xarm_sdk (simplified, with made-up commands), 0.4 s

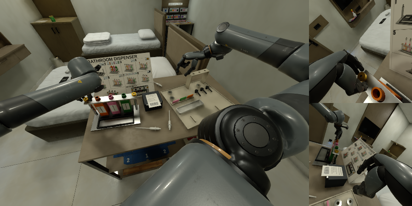R 432 -501 242, 16 30 -94, 82 48 29, 19, tips 17 22 124, 26 72 125, 6 44 75, -13 40 67. L 654 4 162, 0 0 -100, -74 -67 0, 31, tips 17 -23 123, 26 -71 125, 6 -71 125, -13 -40 67. Base. Head -38 48. Camera 112 -48 562, 53 -41 -74, -61 -79 0
right.set_servo_cartesian([431.8, -501.2, 242.2, 162.6, -9.6, 123.4])
right.set_gripper_position(171)
right.move_thumb(16.5, 21.8, 123.9)
right.move_index(25.7, 71.5, 125.3)
right.move_middle(5.6, 43.6, 75.0)
right.move_ring(-13.1, 40.2, 66.6)
left.set_servo_cartesian([653.9, 4.5, 161.6, 179.9, -0.3, -48.0])
left.set_gripper_position(277)
left.move_thumb(16.6, -23.0, 123.2)
left.move_index(25.7, -70.6, 124.7)
left.move_middle(5.6, -70.8, 124.6)
left.move_ring(-13.1, -40.3, 66.6)
base.move(0.0, 0.0, 0.0)
head.move(-38.0, 48.0)

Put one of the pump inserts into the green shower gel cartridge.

right.set_servo_cartesian([431.8, -501.4, 242.2, 162.6, -9.7, 123.4])
right.move_thumb(16.4, 21.8, 124.0)
right.move_index(25.9, 71.6, 125.3)
right.move_middle(5.6, 44.2, 74.3)
right.move_ring(-13.3, 40.2, 66.7)
left.set_servo_cartesian([654.0, 3.2, 160.6, 180.1, 0.3, -5.7])
left.move_thumb(16.5, -23.1, 123.2)
left.move_index(25.3, -71.4, 124.7)
left.move_middle(5.6, -70.7, 124.7)
left.move_ring(-13.3, -39.9, 66.8)
